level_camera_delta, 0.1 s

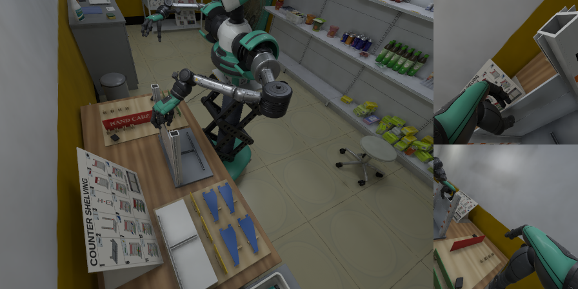R -328 491 1224, -14 85 -50, -51 -50 -70, 96, tips 15 -12 123, 23 102 126, 7 106 126, -10 40 67, -21 39 60. L -171 595 618, -2 98 -18, 88 10 47, 24, tips 15 -27 124, 24 -66 126, 6 -66 125, -10 -40 65, -21 -39 59. Base. Camera 1582, 7 75 66, 100 -9 0

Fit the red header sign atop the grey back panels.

R500500500t500500500i500504498m500500500r500500500l500500500 L500476500500500500499t500500500i500500500m500500500r500500500l500501501 B500500500
